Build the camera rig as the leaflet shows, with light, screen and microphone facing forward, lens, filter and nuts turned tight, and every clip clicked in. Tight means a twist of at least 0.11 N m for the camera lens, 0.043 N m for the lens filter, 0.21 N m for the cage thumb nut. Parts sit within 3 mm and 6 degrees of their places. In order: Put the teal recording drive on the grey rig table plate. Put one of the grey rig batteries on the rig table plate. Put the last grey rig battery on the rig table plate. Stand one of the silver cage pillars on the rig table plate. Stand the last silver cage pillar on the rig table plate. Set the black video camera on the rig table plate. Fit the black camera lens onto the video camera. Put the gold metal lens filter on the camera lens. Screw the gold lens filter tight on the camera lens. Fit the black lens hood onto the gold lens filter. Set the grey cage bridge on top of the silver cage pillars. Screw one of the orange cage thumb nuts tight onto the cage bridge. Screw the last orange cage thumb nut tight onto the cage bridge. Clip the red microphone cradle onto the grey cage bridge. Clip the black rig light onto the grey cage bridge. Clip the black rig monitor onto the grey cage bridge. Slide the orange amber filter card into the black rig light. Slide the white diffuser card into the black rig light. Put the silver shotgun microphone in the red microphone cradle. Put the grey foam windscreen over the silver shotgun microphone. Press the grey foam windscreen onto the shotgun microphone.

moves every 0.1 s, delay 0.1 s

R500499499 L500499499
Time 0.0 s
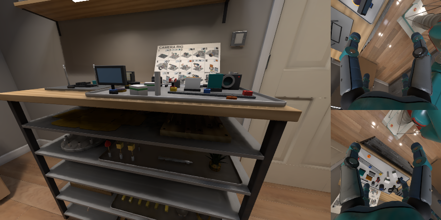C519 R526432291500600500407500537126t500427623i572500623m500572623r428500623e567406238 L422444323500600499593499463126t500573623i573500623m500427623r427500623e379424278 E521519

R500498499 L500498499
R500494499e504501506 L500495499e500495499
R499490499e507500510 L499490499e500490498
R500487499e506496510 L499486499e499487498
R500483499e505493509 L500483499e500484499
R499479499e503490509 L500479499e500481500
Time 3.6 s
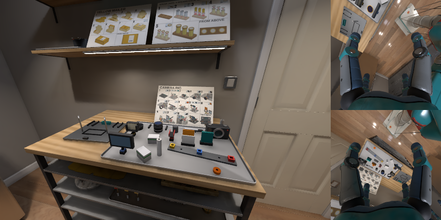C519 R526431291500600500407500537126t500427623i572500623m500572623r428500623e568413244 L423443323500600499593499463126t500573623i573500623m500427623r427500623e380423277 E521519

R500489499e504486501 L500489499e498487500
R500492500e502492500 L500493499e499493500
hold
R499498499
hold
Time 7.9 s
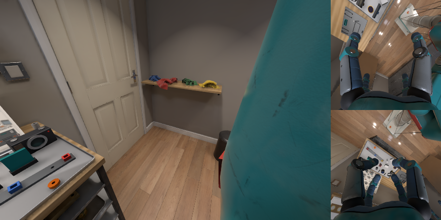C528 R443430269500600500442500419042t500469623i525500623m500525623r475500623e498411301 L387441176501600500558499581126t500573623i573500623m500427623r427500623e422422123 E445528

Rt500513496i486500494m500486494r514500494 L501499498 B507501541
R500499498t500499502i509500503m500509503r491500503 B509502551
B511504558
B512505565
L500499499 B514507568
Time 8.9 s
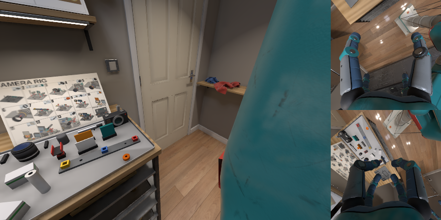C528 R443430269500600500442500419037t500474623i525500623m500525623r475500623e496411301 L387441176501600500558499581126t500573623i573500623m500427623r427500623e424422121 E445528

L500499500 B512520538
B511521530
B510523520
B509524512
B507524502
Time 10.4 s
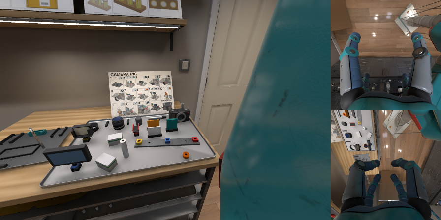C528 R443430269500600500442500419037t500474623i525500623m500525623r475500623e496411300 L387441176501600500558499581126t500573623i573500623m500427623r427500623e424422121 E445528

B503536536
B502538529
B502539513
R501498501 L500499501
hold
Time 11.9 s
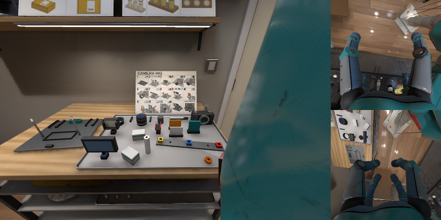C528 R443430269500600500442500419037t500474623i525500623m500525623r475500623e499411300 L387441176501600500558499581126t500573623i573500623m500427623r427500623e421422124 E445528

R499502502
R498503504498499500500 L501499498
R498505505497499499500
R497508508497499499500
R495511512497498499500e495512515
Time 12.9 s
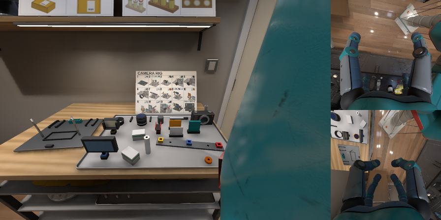C528 R438442279503599488446492416037t500474623i525500623m500525623r475500623e495423314 L387441176501600500558499581126t500573623i573500623m500427623r427500623e422422123 E445528

R493526524493499500500e497528526
R493529526492498500500e499530528
R495532527492499500500e501533528
R497533527492500501500e503535528 L501499499
R499536528492500501500e506538528
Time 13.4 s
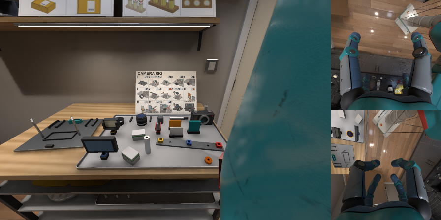C528 R434458293503597474447480417037t500474623i525500623m500525623r475500623e495440329 L387441176501600500558499581126t500573623i573500623m500427623r427500623e422422123 E445528

R500538530492500502500e508539527
R502541531492501502500e513544527
R505542532492502503500e516544526
R507544532493503503500e521544524
R511545532494504503500e522546521
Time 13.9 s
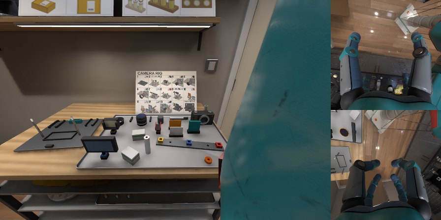C528 R435480310498592460447465423037t500474623i525500623m500525623r475500623e503463343 L387441176501600500558499581126t500573623i573500623m500427623r427500623e422422123 E445528

R514546532495505503500e526545519 Le500500500
R517548533496505503500e532543517
R521547532497505503500e535541514
R525547531497506503500e536543510
R528546530499507503500e539540507
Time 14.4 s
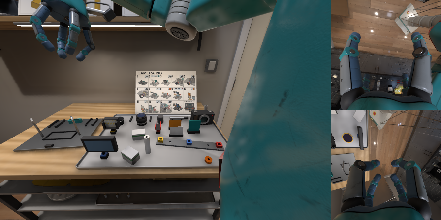C528 R443506327489588453443456431037t500474623i525500623m500525623r475500623e520486351 L387441176501600500558499581126t500573623i573500623m500427623r427500623e422421123 E445528

R532547530500507502500e543535505
R535545528501507501500e544531502
R539543527503506501500e545529499
R541541525504506501500e546525497
R544539523505506500500e546520495
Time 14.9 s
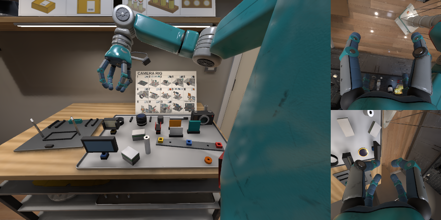C528 R462531343480588457436455438037t500474623i525500623m500525623r475500623e544503352 L387441176501600500558499581126t500573623i573500623m500427623r427500623e422422123 E445528

R545535521506505499500e545516493
R547532520506505498500e544512491
R547529518507504497500e542508490
R547526515508503497500e541505489
R546522513508502497500e539503488
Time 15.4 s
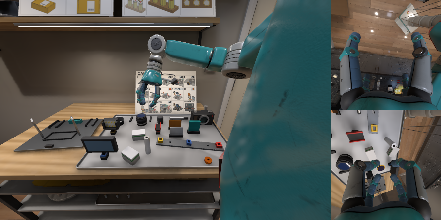C528 R486550355479593469429464440037t500474623i525500623m500525623r475500623e568509347 L387441176501600500558499581126t500573623i573500623m500427623r427500623e422422123 E445528

R545518512508502496500e536499488
R544515510507501496500e533496489
R542513509507500495500e531494489
R540510507507499495500e528493489
R537508506507499495500e526492489
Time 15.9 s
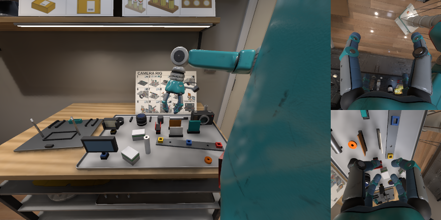C528 R510560361486597483425478437037t500474623i525500623m500525623r475500623e586507340 L387441176501600500558499581126t500573623i573500623m500427623r427500623e421422123 E445528

R534506505507499495500e523492490
R531504504506498496500
R528502503505498496500
R524501502505498496500
R521500502504498496500
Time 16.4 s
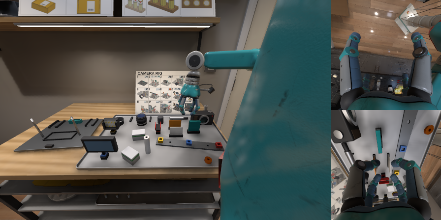C528 R528563363494600494426491433037t500474623i525500623m500525623r475500623e597501336 L387441176501600500558499581126t500573623i573500623m500427623r427500623e421422123 E445528

R518500501503498496500e510495494
R515500501503498497500
R512499501503498498500
R509499501502499498500
R506499500501499499500
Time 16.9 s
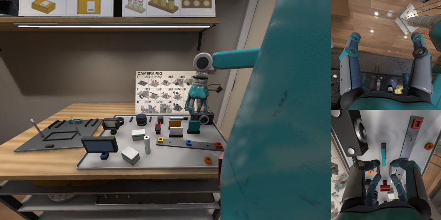C528 R536563364499600500428500430037t500474623i525500623m500525623r475500623e601498333 L387441176501600500558499581126t500573623i573500623m500427623r427500623e421422123 E445528

R503499500
hold
R501499500
hold
hold
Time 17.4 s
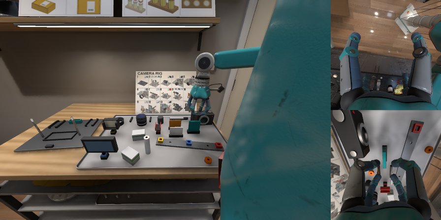C528 R537563364500600500429500430037t500474623i525500623m500525623r475500623e602498333 L387441176501600500558499581126t500573623i573500623m500427623r427500623e421422123 E445528

R498511502
R497524504t500503500i498500501m500498501r502500501
R497525503t500506498i493500498m500493498r507500498
R499521501501500500500t500503500i498500500m500498500r502500500
R501520499t500507497i490500496m500490496r510500496
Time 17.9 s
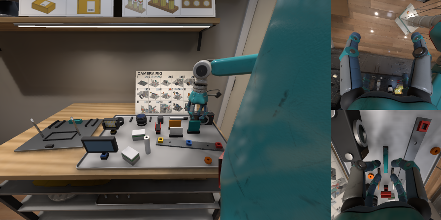C528 R536572366500600500429500430030t500478622i522500622m500522622r478500622e599504333 L387441176501600500558499581126t500573623i573500623m500427623r427500623e421422123 E445528

R501521498t500499501i502500501m500502501r498500501
R500515500
R500507500
R500502500i502500501m500502501r498500501
hold
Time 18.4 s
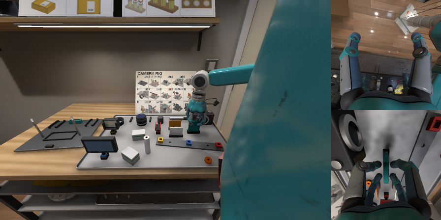C528 R536580366500600501429501430031t500478623i522500623m500522623r478500623e598508332 L387441176501600500558499581126t500573623i573500623m500427623r427500623e421422123 E445528

hold
Rt500504500i496500500m500496500r504500500
Rt500505500i495500500m500495500r505500500
Rt500505500i495500500m500495500r505500500
Rt500505500i495500500m500495500r505500500
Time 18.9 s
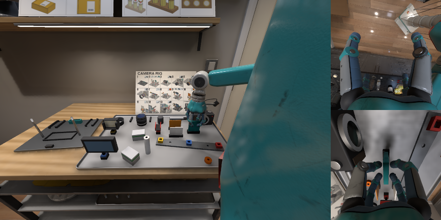C528 R536581366500600501429501430025t500481623i519500623m500519623r481500623e598508332 L387441176501600500558499581126t500573623i573500623m500427623r427500623e421422123 E445528

Rt500505500i495500500m500495500r505500500
Rt500505500i495500500m500495500r505500500
Rt500500499i499500500m500499500r506500500
Rt500505497i492500496m500492496r507500496
Rt500514492i480500488m500480488r518500488
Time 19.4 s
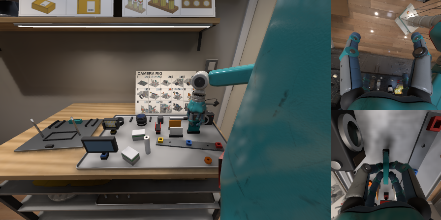C528 R536580366500600501429501430018t500485623i516500624m500516624r485500624e598508332 L387441176501600500558499581126t500573623i573500623m500427623r427500623e421422123 E445528

Rt500521488i471500480m500471480r527500480
Rt500521487i470500479m500470479r529500479
Rr528500480
hold
hold
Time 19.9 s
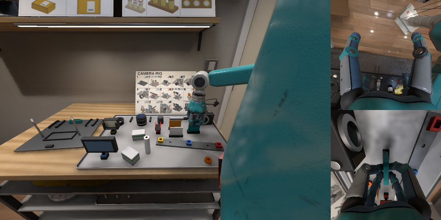C528 R536581366500600501429501430012t500488622i514500622m500514622r487500622e598508332 L387441176501600500558499581126t500573623i573500623m500427623r427500623e421422123 E445528

R501489500
R501478500
R500468500
R498460502500499499500
R495449508499495497500e496476513
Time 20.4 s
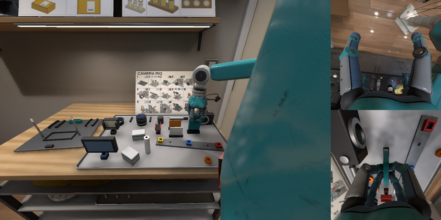C528 R536570366500600501429501430012t500488622i514500622m500514622r487500622e600500334 L387441176501600500558499581126t500573623i573500623m500427623r427500623e421422123 E445528

R492442513499493495500
R490446515500494496500
R491457514500497497500
R495475509
hold
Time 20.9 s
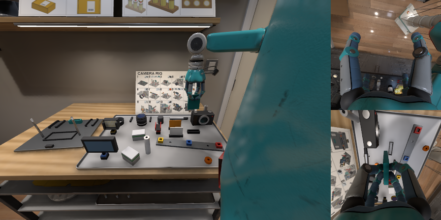C528 R532545372507600501435505424012t500488622i513500622m500514622r487500622e594489341 L387441176501600500558499581126t500573623i573500623m500427623r427500623e422422123 E445528

R501499500500499500500
hold
R500499499500500500500
hold
hold
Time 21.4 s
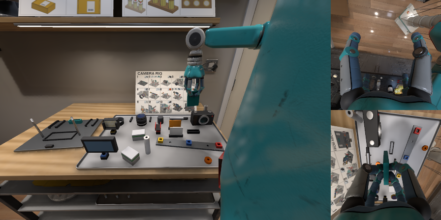C528 R532544373507600501436505424012t500488622i513500622m500514622r487500622e594489341 L387441176501600500558499581126t500573623i573500623m500427623r427500623e421422123 E445528

R501499500 B500500506
B500500517
B500500532
R500498499 L501499498 B500501545
R499498499 L501499498 B500502554
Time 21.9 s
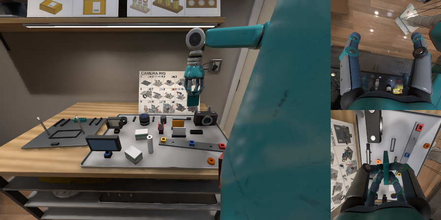C528 R532544373507600501436505424012t500488622i513500622m500514622r487500622e592489343 L387441176501600500558499581126t500573623i573500623m500427623r427500623e423422122 E445528

R498499500 B500502562
B500503570
R500499500 L501499499 B500505575
B500506577
B500508578
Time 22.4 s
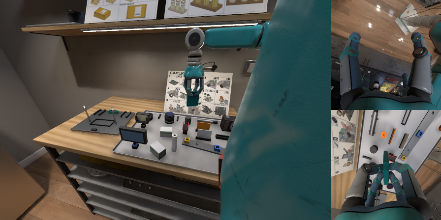C528 R532544373507600501436505424012t500488622i513500622m500514622r487500622e590489344 L387441176501600500558499581126t500573623i573500623m500427623r427500623e424422121 E445528

B499509578
B498511574
R501499500 L501498500 B498513567
B497516558
B497517547
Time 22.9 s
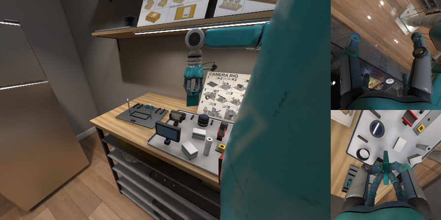C528 R531544373507600501436505423012t500488622i513500622m500514622r487500622e592489343 L387441176501600500558499581126t500573623i573500623m500427623r427500623e423422122 E445528

B497518541
L501498501 B498520531
R502499500 B498521517
B499521507
B504522504
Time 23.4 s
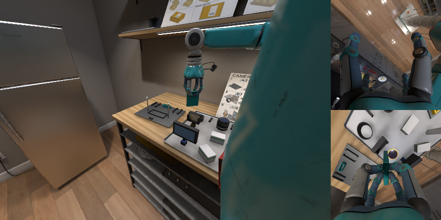C528 R532544373507600501436505424012t500488622i513500622m500514622r487500622e594489342 L387441176501600500558499581126t500573623i573500623m500427623r427500623e422422123 E445528

B513522502
R500498499 B522522488
L494501504 B529520479
B537520478
B544519479
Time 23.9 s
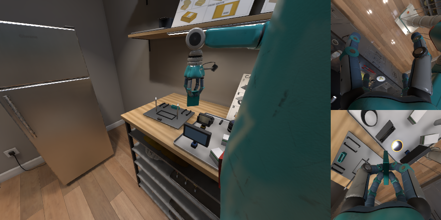C528 R532544373507600501436505424012t500488622i513500622m500514622r487500622e592489343 L387441176501600500558499581126t500573623i573500623m500427623r427500623e420422125 E445528

B551518479
B558517479
B562516480
B566515480
B570514480
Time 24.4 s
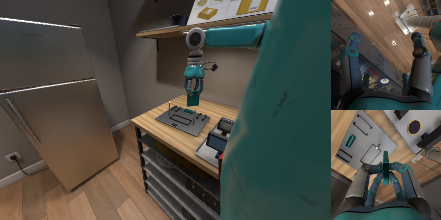C528 R532544373507600501436505424012t500488622i513500622m500514622r487500622e591489343 L387441176501600500558499581126t500573623i573500623m500427623r427500623e418422125 E445528

B571513480
R501499499 L501499499 B572512480
Ri471501479m501471479 B573511480
R501499500 B573509480
B571508480
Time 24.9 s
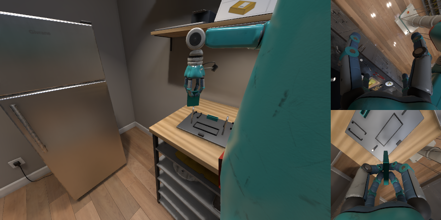C528 R532544373507600501436505424012t500488622i513500622m500514622r487500622e591489343 L387441176501600500558499581126t500573623i573500623m500427623r427500623e418422126 E445528

B568507480
B564506479
B560506479
B554505479
B549504479
